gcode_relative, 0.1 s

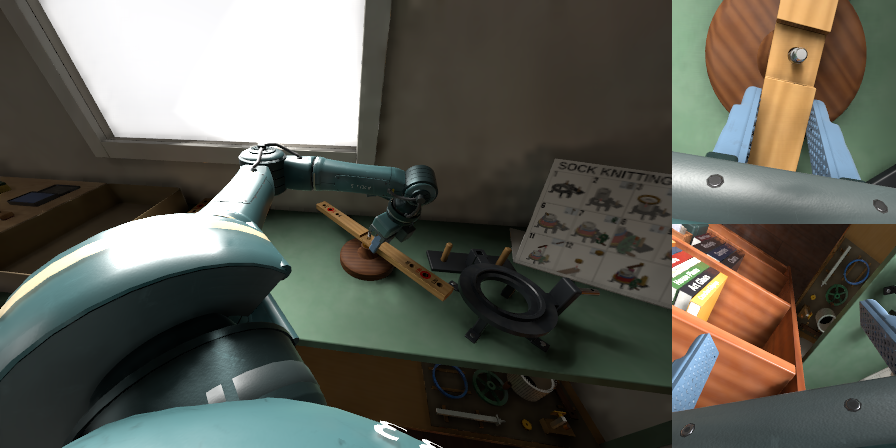R 398 -257 405, 0 0 -100, 0 100 0, 110. L 447 350 89, 0 33 -94, 100 0 0, 36. Base. Head 52 36. Camera 83 69 479, 49 64 -59, 79 -61 0

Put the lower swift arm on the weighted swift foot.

T2 G91 G1 X0.0 Y0.0 Z0.0 A0.0 B0.0 C0.0 S52.5
